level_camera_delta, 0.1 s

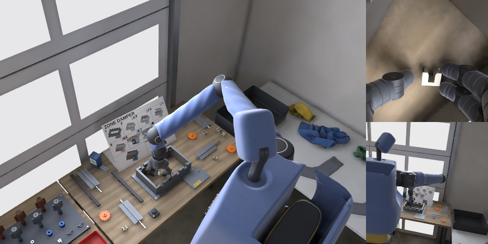R -48 1711 1230, -2 98 18, -98 -5 19, 35, tips 0 -29 176, 15 29 178, -15 29 178. Base. Camera 1736, 4 72 69, 100 -5 0

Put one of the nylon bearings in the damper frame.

R503501499499500496502t500497501i500500500m500500500 B500500500
